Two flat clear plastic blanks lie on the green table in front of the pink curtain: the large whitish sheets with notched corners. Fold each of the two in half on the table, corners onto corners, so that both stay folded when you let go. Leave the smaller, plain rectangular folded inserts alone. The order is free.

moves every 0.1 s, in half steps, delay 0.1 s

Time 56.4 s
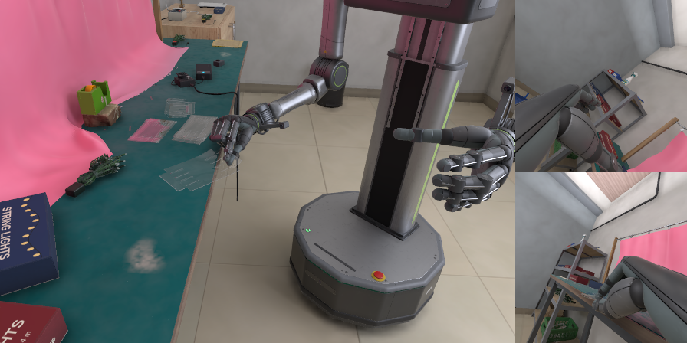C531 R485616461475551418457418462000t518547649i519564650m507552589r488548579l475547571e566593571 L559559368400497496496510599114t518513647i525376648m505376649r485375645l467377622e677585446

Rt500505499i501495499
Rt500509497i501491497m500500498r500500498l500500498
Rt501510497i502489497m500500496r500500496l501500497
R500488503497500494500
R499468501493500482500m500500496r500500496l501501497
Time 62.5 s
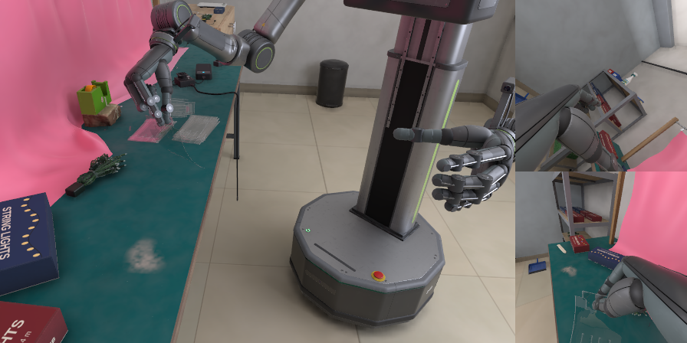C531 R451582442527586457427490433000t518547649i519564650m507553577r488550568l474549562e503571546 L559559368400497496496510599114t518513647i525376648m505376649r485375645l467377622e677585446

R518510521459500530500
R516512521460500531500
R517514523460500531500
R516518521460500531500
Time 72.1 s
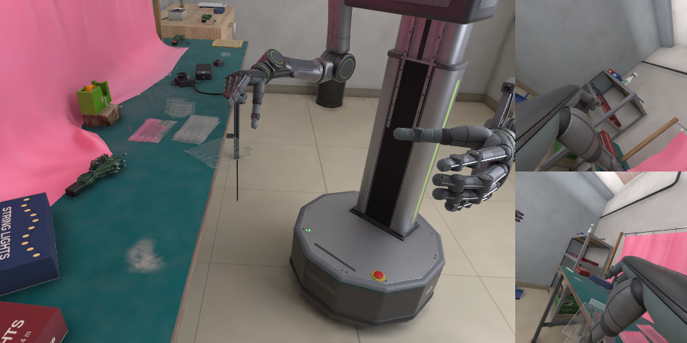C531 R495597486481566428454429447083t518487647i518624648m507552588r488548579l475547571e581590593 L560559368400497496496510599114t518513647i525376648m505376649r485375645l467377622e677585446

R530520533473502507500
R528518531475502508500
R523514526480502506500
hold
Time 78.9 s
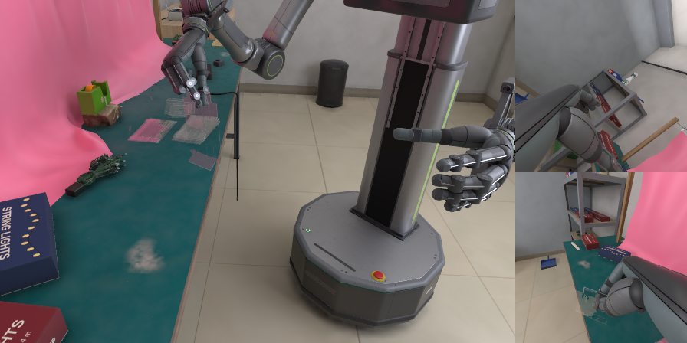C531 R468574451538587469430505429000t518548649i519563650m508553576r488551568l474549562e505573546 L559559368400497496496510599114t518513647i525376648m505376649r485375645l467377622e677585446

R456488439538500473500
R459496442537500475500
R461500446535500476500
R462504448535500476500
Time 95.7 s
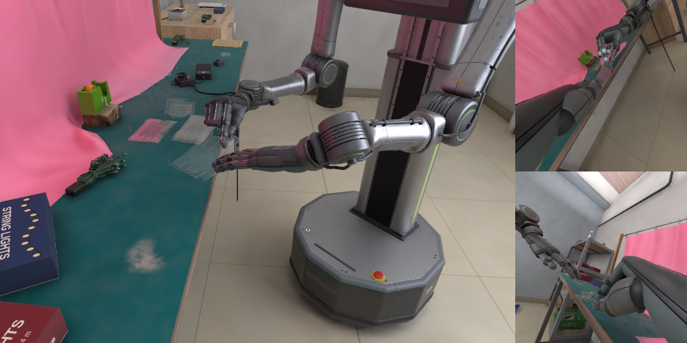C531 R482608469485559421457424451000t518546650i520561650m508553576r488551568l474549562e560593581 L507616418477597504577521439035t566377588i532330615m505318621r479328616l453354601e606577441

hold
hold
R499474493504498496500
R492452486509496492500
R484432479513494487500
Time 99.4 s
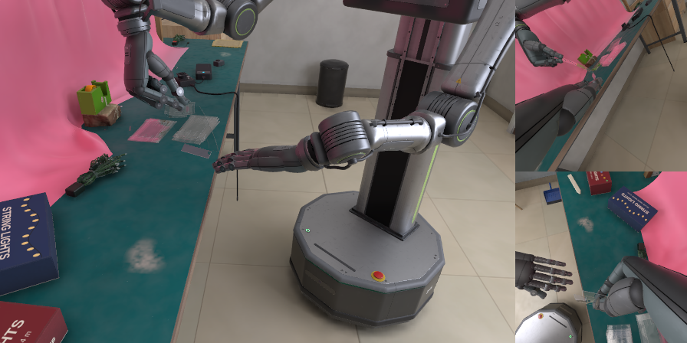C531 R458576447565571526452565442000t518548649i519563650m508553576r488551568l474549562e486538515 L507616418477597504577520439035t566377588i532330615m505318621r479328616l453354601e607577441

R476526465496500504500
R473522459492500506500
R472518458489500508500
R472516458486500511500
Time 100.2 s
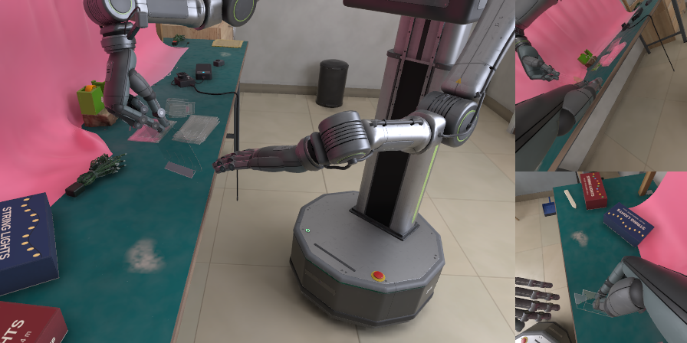C531 R449584434557580516446552434000t518547649i520563650m508553576r488551568l474549562e486530509 L507616417477597504577520439035t566377588i532330615m505318621r479328616l453354601e607577441

R486520477463500525500
R492522486460500528500
R496522493460500528500
R501524499459500530500
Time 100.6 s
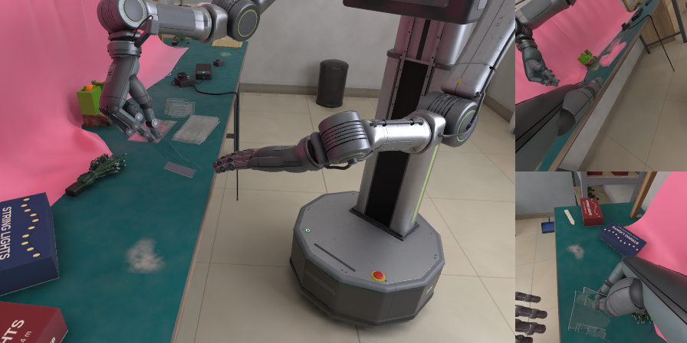C531 R446588430545589499440530425000t517547649i520562650m508553576r488551568l474549562e489543517 L507616417477597504577520439035t566377588i532330615m505318621r479328616l453354601e607577441

R504522501462500527500
R506516503472500520500
R506508503483502511500
hold
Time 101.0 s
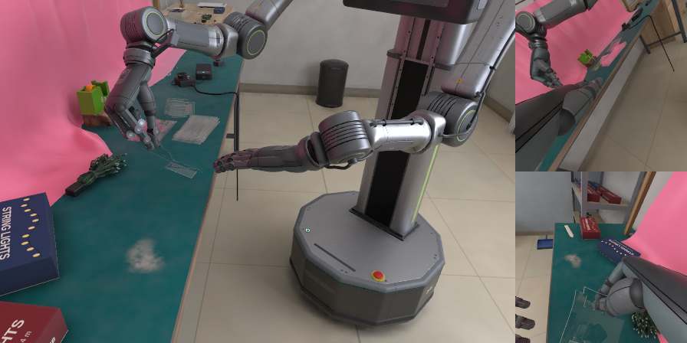C531 R446591429534593484438509422000t517547649i520562650m508553576r488551568l474549562e494555525 L507616418477597504577520439035t566377588i532330615m505318621r479328616l453354601e607577441

hold
R501498501
hold
R500498503500502500500
R497502508503514497500
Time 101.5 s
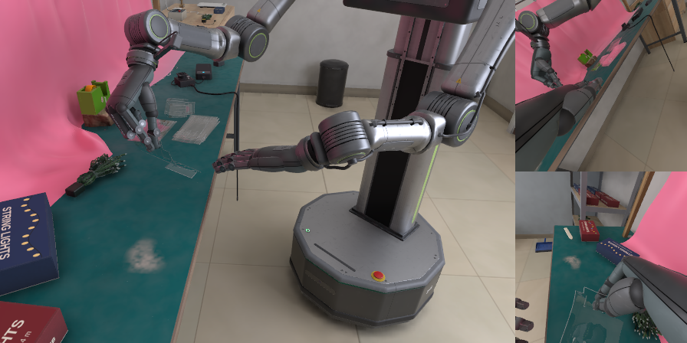C531 R446591429533593483437508423000t517547649i520562650m508553576r488551568l474549562e495556525 L507616417477597504577520439035t566377588i532330615m505318621r479328616l453354601e607577441

R494506517507528493500
R491510523509540489500
R489510525511546486500
R489512528511548486500
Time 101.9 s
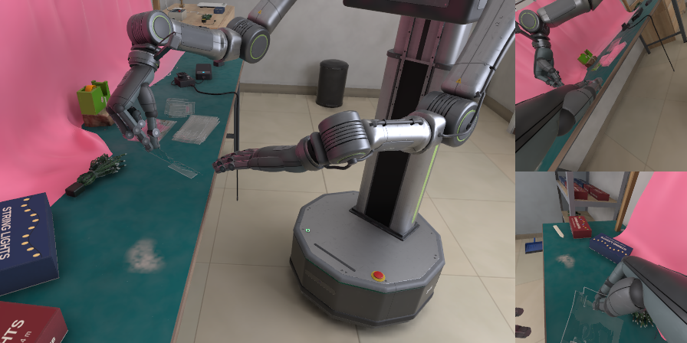C531 R444593432535592480425514435000t518547649i520562650m508553576r488551568l474549562e496557526 L507616418477597504577520439035t566377588i532330615m505318621r479328616l453354601e607577441

R490510527513548487500
R497512531511548489500
R507510535509548489500
R517510542507548490500
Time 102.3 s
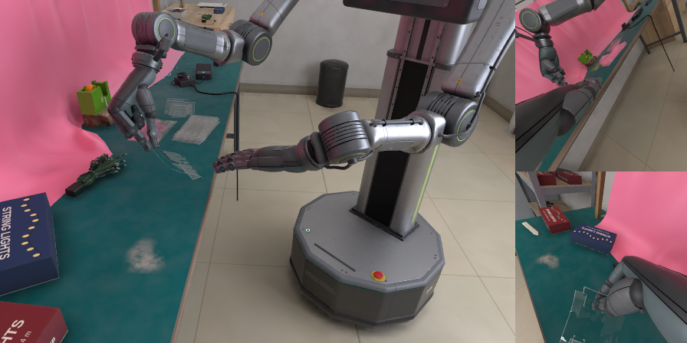C531 R443595436536590476413523457000t518547650i520562650m508553576r488551568l474549562e498560527 L507616417477597504577520439035t566377588i532330615m505318621r479328616l453354601e607577441

R525510545504550490500
R530508547504550490500
R531510545504548490500
R537508540503542492500
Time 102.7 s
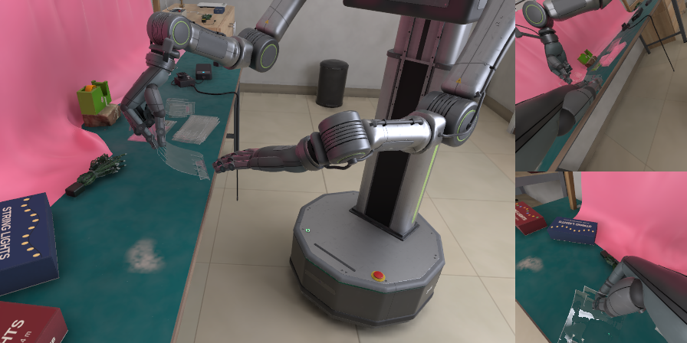C531 R447596443533589469406529482000t518547650i520562650m508553576r488551568l474549562e504566530 L507616418477597504577520439035t566377588i532330615m505318621r479328616l453354601e607577441

R541506533503534494500
R549504524501526496500
R552500518501520499500
R557502514501516499500
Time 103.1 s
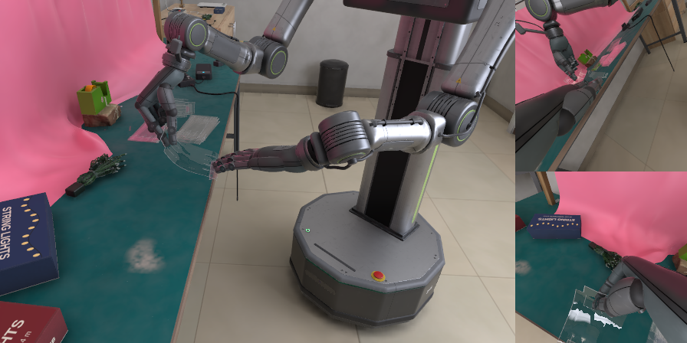C531 R453597447530588464405532499000t519547650i520562650m508553576r488551568l474549562e512571532 L507616418477597504577520439035t566377588i532330615m505318621r479328616l453354601e607577441

R555500513501514499500
R542500509
R523498506
R499498504500502500500
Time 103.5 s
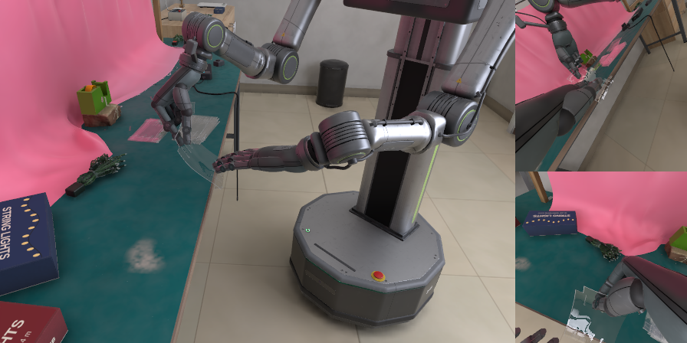C531 R460598448528588463405532505000t519547650i520562650m508553576r488551568l474549562e519575531 L507616417477597504577520439035t566377588i532330615m505318621r479328616l453354601e607577441

R480498503
R469498503
R466498503
R465498504
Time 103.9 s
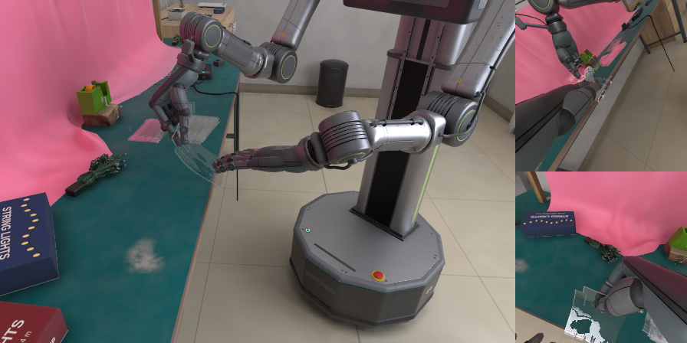C531 R456598449528588463405532505000t519547650i520562650m508553576r488551568l474549562e516573532 L507616417477597504577520439035t566377588i532330615m505318621r479328616l453354601e607577441

R463498503
R460496503
R460498503
R459498504
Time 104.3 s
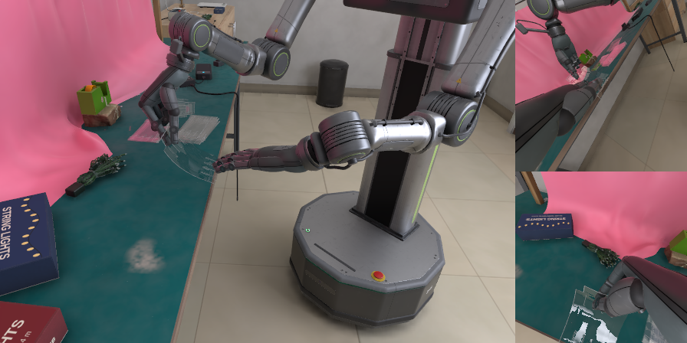C531 R450598449528588463405532505000t519547650i520562650m508553576r488551568l474549562e511571533 L507616417477597504577520439035t566377588i532330615m505318621r479328616l453354601e607577441

R459498504
R459496501
R460496503
R472498503
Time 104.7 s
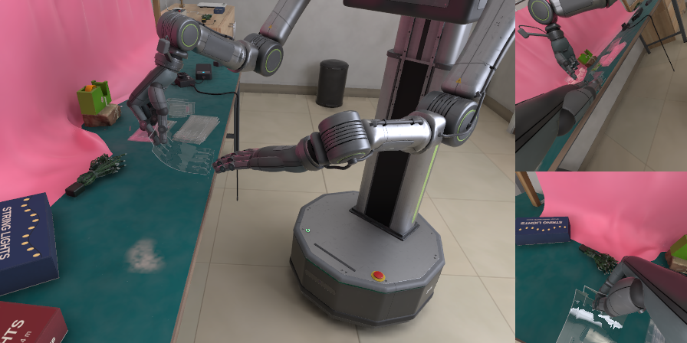C531 R443598449528588463405532505000t519547650i520562650m508553576r488551568l474549562e505568533 L507616417477597504577520439035t566377588i532330615m505318621r479328616l453354601e607577441

hold
R494496503
hold
R501496501
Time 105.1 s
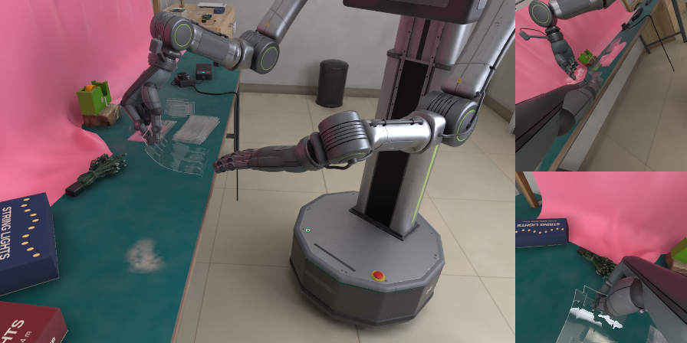C531 R441598449528588463405532505000t519547650i520562650m508553576r488551568l474549562e504567534 L507616418477597504577520439035t566377588i532330615m505318621r479328616l453354601e607577441

hold
R504498501 L499498501500502500500
R514498500 L487500510500510500500
R525498500 L476504518500518500500
R535498499 L467508527500522500500
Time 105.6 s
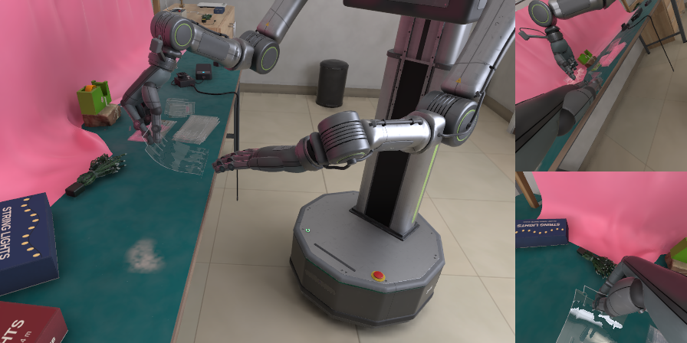C531 R442598449528588463405532505000t519547650i520562650m508553576r488551568l474549562e505568533 L506616418477597504575520437035t566377588i532330615m505318621r479328616l453354601e605576441

R538498499 L466512531500522500500
R542498497 L473514532
R542498497 L480516531
R541498499 L487520530499504501500
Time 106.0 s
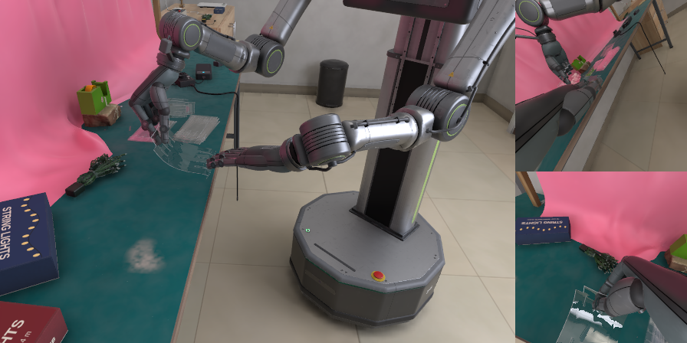C531 R448598449528588463405532505000t519547650i520562650m508553576r488551568l474549562e509570533 L501618423478597507568520430035t566377588i532330615m505318621r479328616l453354601e599573441

R540496497 L490520530
R530498499 L494522525
L497522520
L499522513
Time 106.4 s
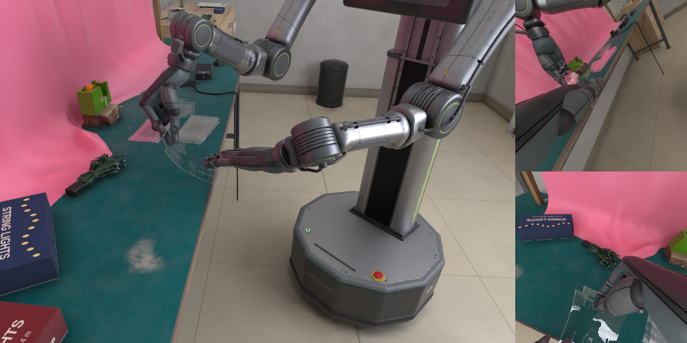C531 R453598449528589463405532505000t519547650i520562650m508553576r488551568l474549562e513572532 L499622427478597506567520429035t566377588i532330615m505318621r479328616l453354601e598573444

L499520507
L500520503
L501518501
L501512501
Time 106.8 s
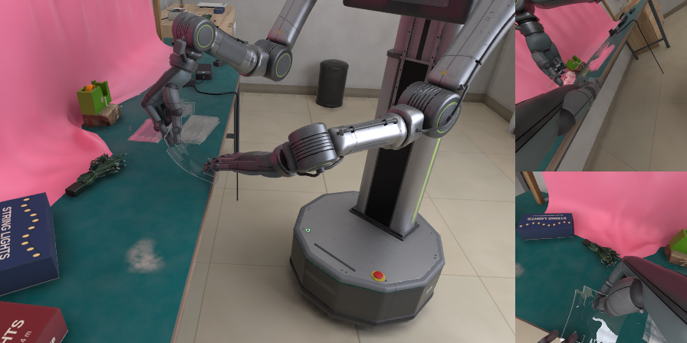C531 R453598449528588463405532505000t519547650i520562650m508553576r488551568l474549562e514572532 L499626428478597506567520429035t566377588i532330615m505318621r479328616l453354601e597573444

hold
R492498503 L503502500
R480498503
R472498503
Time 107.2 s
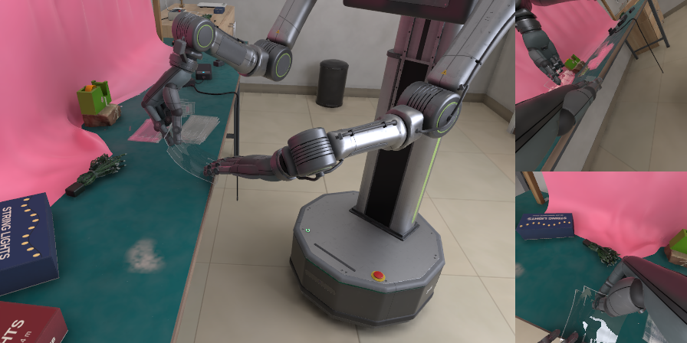C531 R453598449528588463405532505000t519547650i520562650m508553576r488551568l474549562e513572532 L499627428478597506567520429035t566377588i532330615m505318621r479328616l453354601e597573444

R466496503
R465498504
R465496504
R466496503
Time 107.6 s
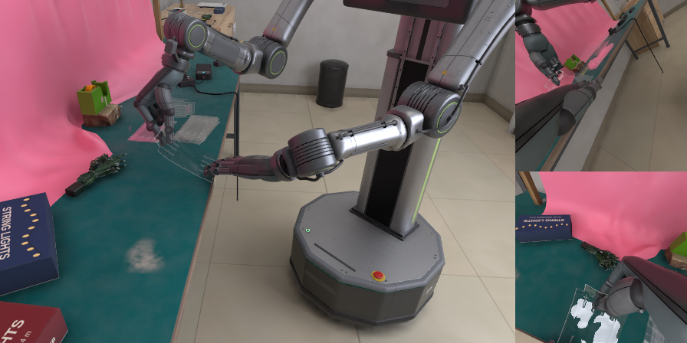C531 R448598449528588463405532505000t519547650i520562650m508553576r488551568l474549562e508570533 L499627428478597506567520429035t566377588i532330615m505317620r479328616l453354601e597573444

R466496503 Lm500500501
R466498503
R466498503
R466496503
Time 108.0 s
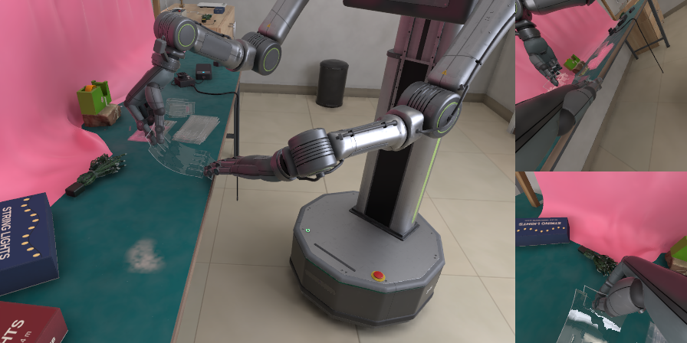C531 R442598449528588463405532505000t519547650i520562650m508553576r488551568l474549562e504567533 L499627428478597506567520429036t566377588i532330615m505317621r479328616l453354601e597573444

R466496503 L501496501
R477498503 L501486499
L501474493
L503466480
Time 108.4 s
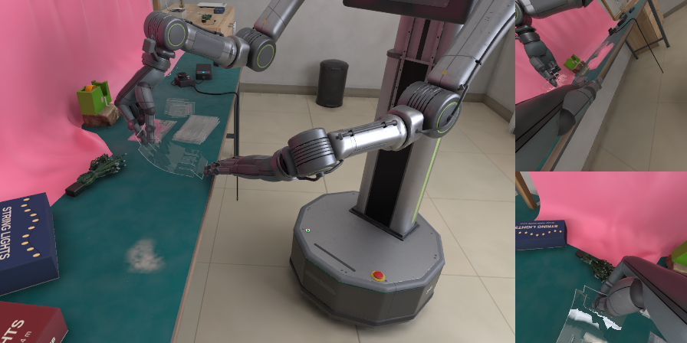C531 R437598450528588463405532505000t519547650i520562650m508553576r488551568l474549562e500565534 L499626428478597506567520429035t566377588i532330615m505317621r479328616l453354601e597573444

L504464467
L504464453
L504464442
L504466436
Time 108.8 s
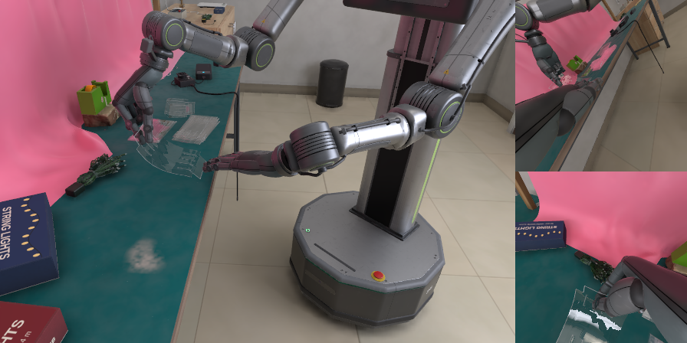C531 R436598450528588463405532505000t519547650i520562650m508553576r488551568l474549562e500565534 L499621423478597506567520429035t566377588i532330615m505317621r479328616l453354601e597571439

L504468436
L504476453
hold
hold
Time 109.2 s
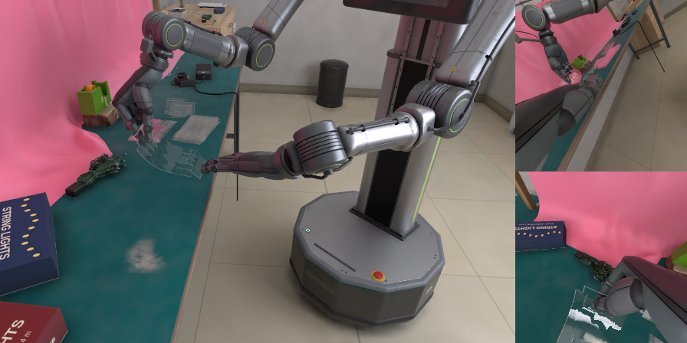C531 R436598450528588463405532505000t519547650i520562650m508553576r488551568l474549562e500565534 L499617414478597506567520429035t566377588i532330615m505317621r479328616l453354601e597568432

hold
hold
R499496484500486503500
R496494467499472507500
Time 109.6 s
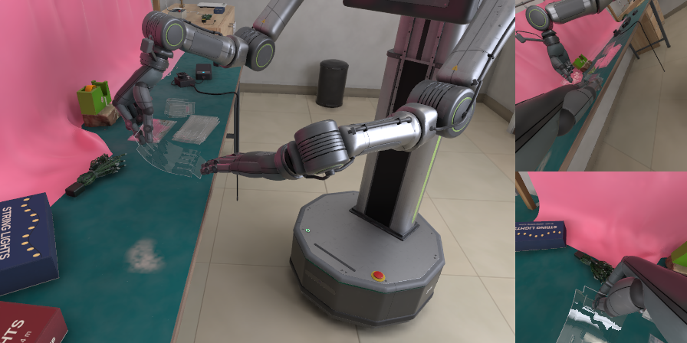C531 R437598449528588463405532504000t519547650i520562650m508553576r488551568l474549562e500565534 L499617413478597506567520429035t566377588i532330615m505317621r479328616l453354601e597568432

R493492453499462510500
R493492450497458511500
R496492450499456513500
R502490453496456513500
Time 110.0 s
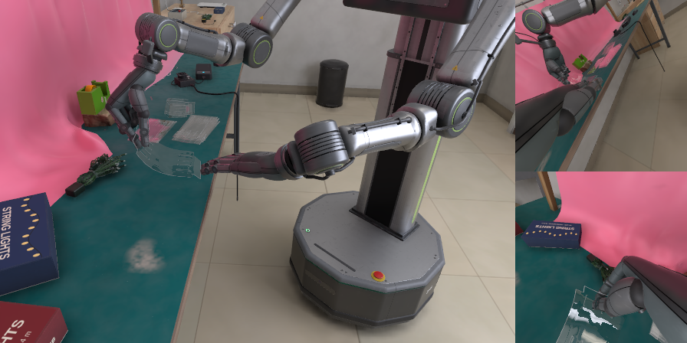C531 R435597442531590469405527483000t518547650i520562650m508553576r488551568l474549562e498560530 L499617413478597506567520429035t566377588i532330615m505317621r479328616l453354601e597568432

R506490455496456513500
R510490456493456513500 L503496500
R514490458493456513500
R517490460491456514500
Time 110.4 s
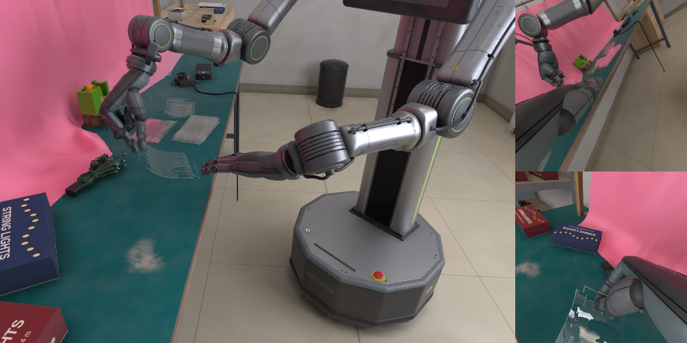C531 R436596435532591474411520460000t518547649i520562650m508553576r488551568l474549562e496557527 L499617413478597506567520429035t566377588i532330615m505317621r479328616l453354601e597568432

R521488465490456513500
R524488470490456513500 L501498501
R528488475487456513500
R530486479487456513500
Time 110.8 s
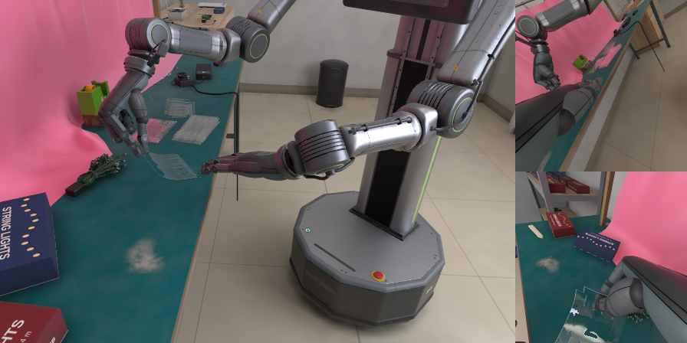C531 R439595430531592477422512439000t517547649i520562650m508553576r488551568l474549562e496556525 L499617413478597506567520429035t566377588i532330615m505317621r479328616l453354601e597568432

R531486480487456513500
R530488482487460513500
R524490487489470508500
hold
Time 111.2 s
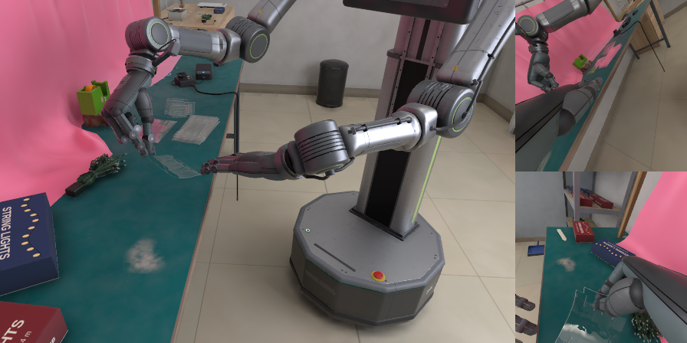C531 R444594427530593478436502423000t517547649i520562650m508553576r488551568l474549562e496556526 L499617413478597506567520429035t566377588i532330615m505317621r479328616l453354601e597568432

hold
hold
R501498501500500500500
hold
L501498504
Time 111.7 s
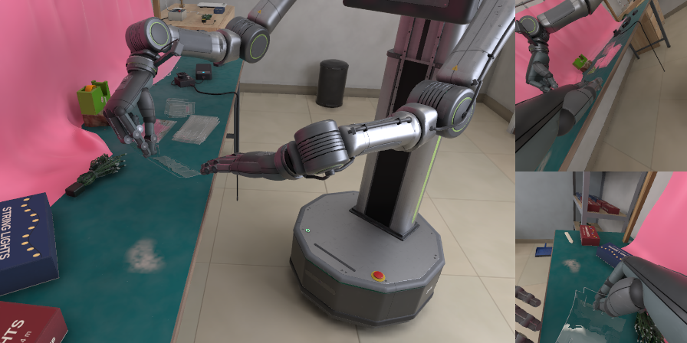C531 R444593427530593478439501421000t517547649i520562650m508553576r488551568l474549562e496557526 L499617413478597506567520429035t566377588i532330615m505317621r479328616l453354601e597568432

L500504520500496500500
L496510538500492500500
L493514555500490500500
L490514564500490500500
L491516565500488500500
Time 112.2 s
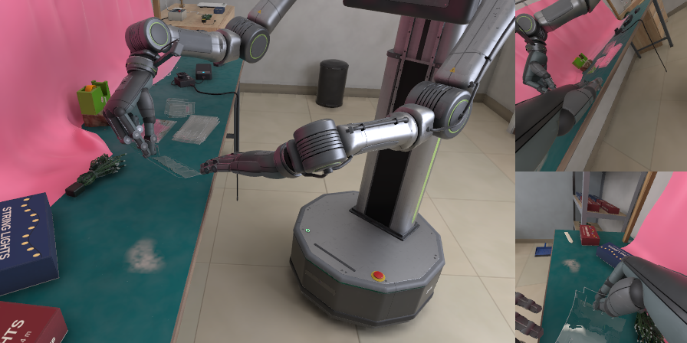C531 R444593427530593478439501421000t517547649i520562650m508553576r488551568l474549562e496557526 L498618418478597506570520431035t566377588i532330615m505317621r479328616l453354601e597571438

L491518565500488500500
L491518562500490500500
L491520557500490500500
L493524544
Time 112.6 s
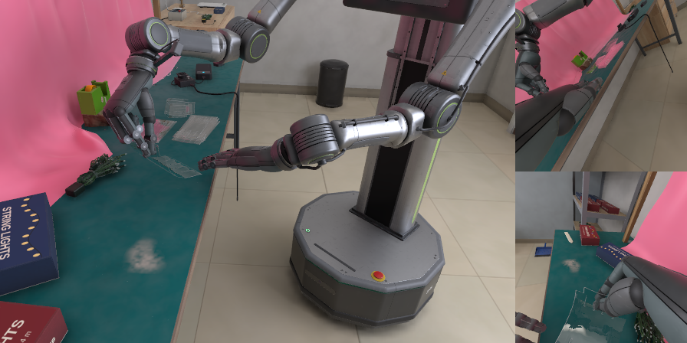C531 R444593427530593478439501421000t517547649i520562650m508553576r488551568l474549562e496556526 L497621428478597504574520436035t566377588i532330615m505317621r479328616l453354601e598575448

L493528530
L496528516
L497530508
L500526506
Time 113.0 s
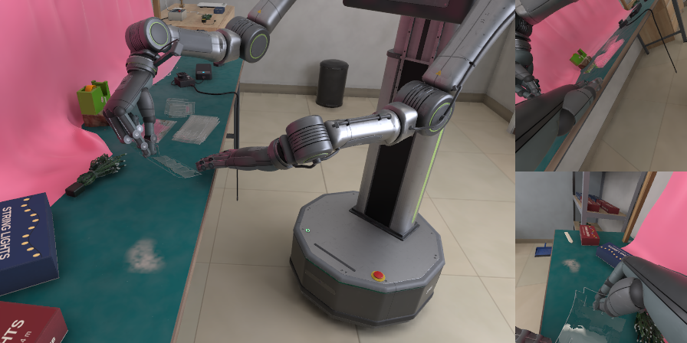C531 R444593427530593478439501421000t517547649i520562650m508553576r488551568l474549562e496556526 L495626433478597504576520438035t566377588i532330615m505317621r479328616l453354601e597576452

L500524503
hold
R506496503499500501500 L503508500m500499499
R514490514496506510500 Li500499500m500501501
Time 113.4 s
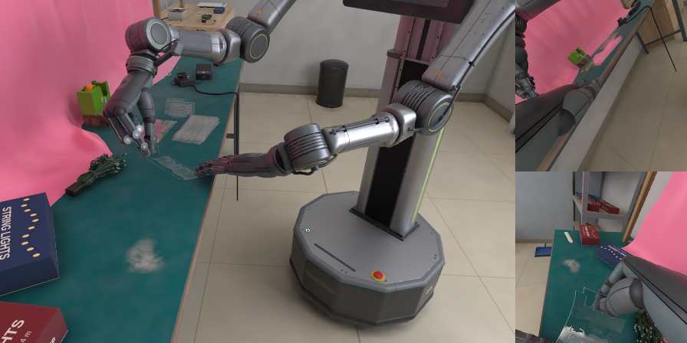C531 R444593427530593478439501421000t517547649i520562650m508553576r488551568l474549562e496557526 L495629433477597504575520438036t566377588i532329614m505316620r479328616l453354601e597575451

R525484528491514520500
R538478547484518527500 Li500501502
R548476557477516531500
R554478562470512532500 Lm501502502
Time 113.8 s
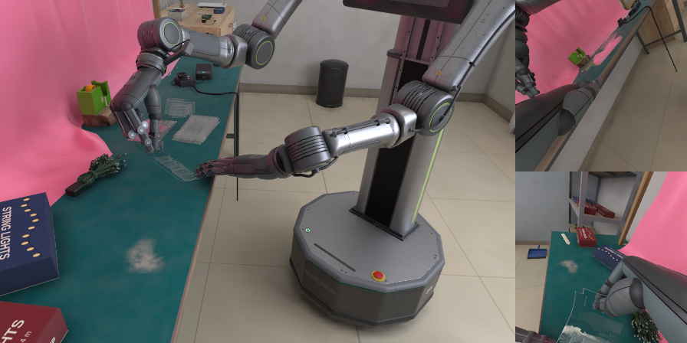C531 R447591431519594471434491425000t517547649i520562650m508553576r488551568l474549562e505568533 L495630433477597505575521438037t566377588i532328614m505316619r479328616l453354601e597576451

R554484565465506532500 Lm501503503
R554492562462502532500
R549500558459500532500 Lm501503503
R547508552459500532500 Lm501503504
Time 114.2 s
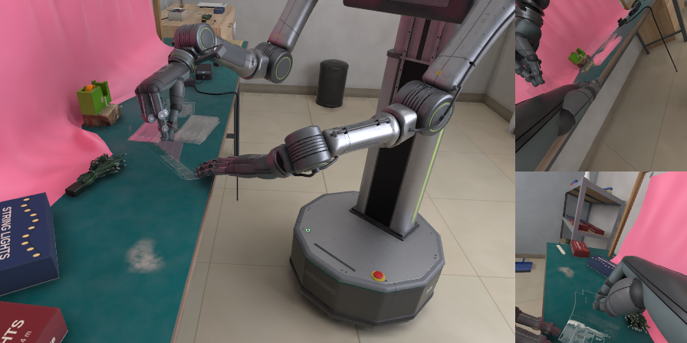C531 R454589440502589454435466432000t517547649i520561649m508553576r488551568l474549562e521581547 L495629433477597505575521438037t566377588i532328614m505316620r479328616l453354601e597576451

R544514547459500532500 Li500502502
R540518545459500535500 Lm501504504
R538524544459500535500 L503502500499500499500m501504504
R532528538463500531500 Li500503503
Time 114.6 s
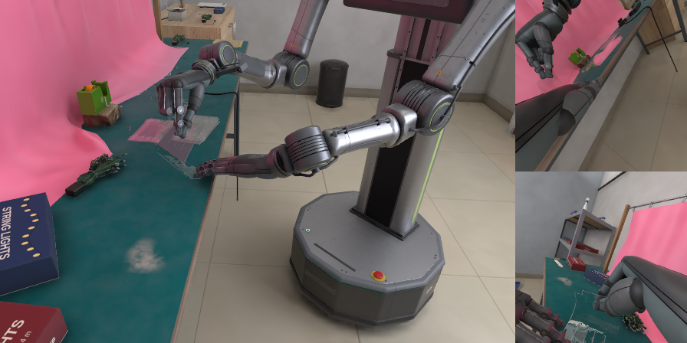C531 R460590446487576436444442441000t517546650i520561649m508553576r488551568l474549562e536589558 L495629433477597505575521438036t566377588i532329614m505317620r479328616l453354601e597575451

R525530531470500524500 Lm501504504
R518528524475500520500 Lm501504505
R514528520479502516500 Lm501504505
R510532516482502513500 L504502499i501502502
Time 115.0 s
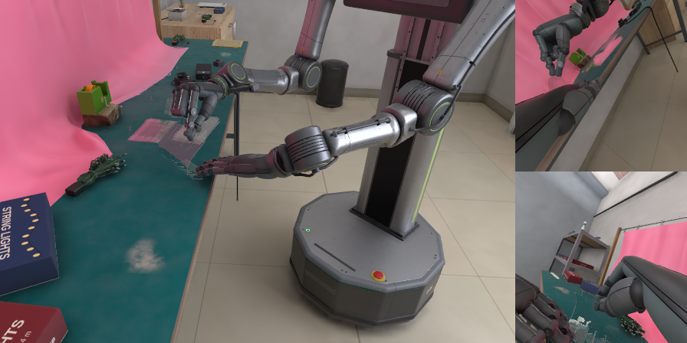C531 R464594450478562425453426452000t516546650i520561649m508553576r488551568l474549562e544591564 L495629433476597505575522438035t566377588i532329615m505317621r479328616l453354601e597575451

R507536510487502510500
R500540503490502507500 Li501502502
R496544496 Li500502503
R490544490499500501500
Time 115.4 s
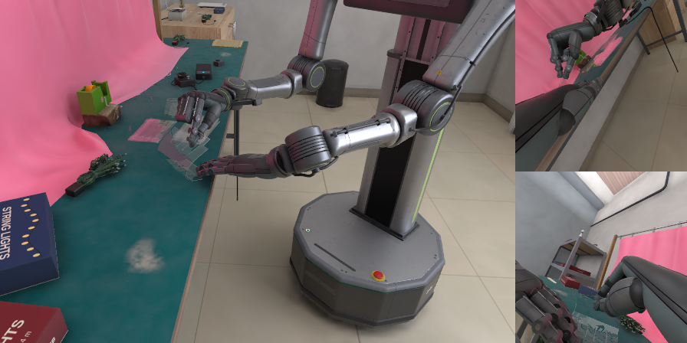C531 R464600451474555421457420458000t516546650i520561649m508553576r488551568l474549562e546591565 L495629433476597505575522438035t566377588i532330615m505318621r479328616l453354601e597575451

R487540484503500497500
R486536483508500494500 Li500502502
R487534482511500492500 Lm500503503
R490528487511500492500
